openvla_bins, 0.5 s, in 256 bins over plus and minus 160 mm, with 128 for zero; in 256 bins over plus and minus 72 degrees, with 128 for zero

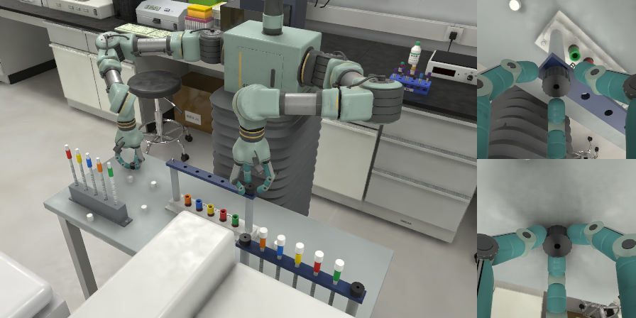R -369 16 1402, 0 82 57, -76 -37 54, 21, tips 0 -19 146, 18 10 146, -15 9 146. L 30 69 1031, -1 82 57, -78 35 -52, 38, tips 0 27 147, 23 -14 147, -23 -13 147. Base. Camera 831, 1 -82 -57

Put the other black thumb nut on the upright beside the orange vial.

135 104 102 128 119 122 11 128 127 129 129 129 129 128 128 128 128 128 128 128 128 128 68 128 128 128 128 128 128 128 128 128 128 128 128
